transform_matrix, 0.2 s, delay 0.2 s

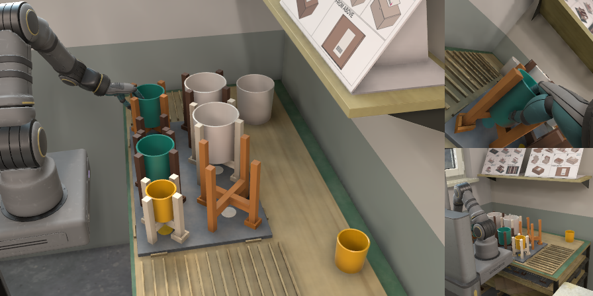R 316 384 136, 30 2 -95, 95 -3 30, 3, tips 13 32 105, 21 47 106, 6 49 105. Base. Camera 314 -929 929, 16 79 -59, 98 -21 -1
matrix: 0.018 0.954 0.298 0.316 0.999 -0.026 0.024 0.384 0.030 0.297 -0.954 0.136; gripper: 0.003; thumb: 0.013 0.032 0.105; index: 0.021 0.047 0.106; middle: 0.006 0.049 0.105
base: 0.000 0.000 0.000

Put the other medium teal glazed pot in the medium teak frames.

matrix: 0.018 0.954 0.300 0.316 0.999 -0.026 0.023 0.384 0.030 0.299 -0.954 0.136; gripper: 0.026; thumb: 0.013 0.020 0.104; index: 0.020 0.060 0.105; middle: 0.006 0.060 0.105
